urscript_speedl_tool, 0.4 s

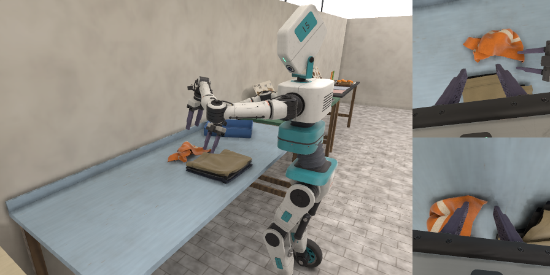R 6 663 1606, -35 90 -25, 69 7 -72, 60. L -84 452 1455, -25 95 18, 58 0 81, 70. Base. Camera 1486, 0 34 94, 100 1 0

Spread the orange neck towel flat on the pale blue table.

speedl(in_tool([0.004, 0.000, 0.009, 0.00, 0.00, 0.00]), a=5) # right
rq_move(136) # right
speedl(in_tool([0.000, 0.000, 0.000, 0.00, 0.00, 0.00]), a=5) # left
rq_move(115) # left
set_base([0.000, 0.000, 0.000])
